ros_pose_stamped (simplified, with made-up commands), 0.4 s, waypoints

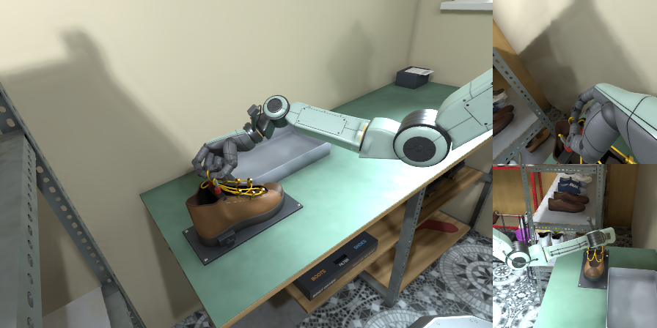R 802 174 177, -4 82 -57, 100 1 -5, 0, tips 23 45 127, 30 63 131, 9 54 76, -13 52 67. Base. Camera 352 628 622, 48 -68 -55, -85 -50 -13
pose: {position: {x: 0.8019, y: 0.1743, z: 0.1771}, orientation: {x: -0.630, y: -0.622, z: -0.312, w: 0.346}}
gripper: {position: 0.0000}
thumb: {thumb_x: 0.0228, thumb_y: 0.0447, thumb_z: 0.1271}
index: {index_x: 0.0298, index_y: 0.0635, index_z: 0.1306}
middle: {middle_x: 0.0085, middle_y: 0.0536, middle_z: 0.0763}
ring: {ring_x: -0.0134, ring_y: 0.0515, ring_z: 0.0674}
base: {forward: 0.0000, left: 0.0000, turn_left: 0.000}

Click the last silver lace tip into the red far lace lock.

pose: {position: {x: 0.8024, y: 0.1764, z: 0.1674}, orientation: {x: -0.630, y: -0.622, z: -0.310, w: 0.347}}
thumb: {thumb_x: 0.0240, thumb_y: 0.0563, thumb_z: 0.1220}
index: {index_x: 0.0271, index_y: 0.0525, index_z: 0.1238}
middle: {middle_x: 0.0085, middle_y: 0.0537, middle_z: 0.0768}
ring: {ring_x: -0.0134, ring_y: 0.0512, ring_z: 0.0680}
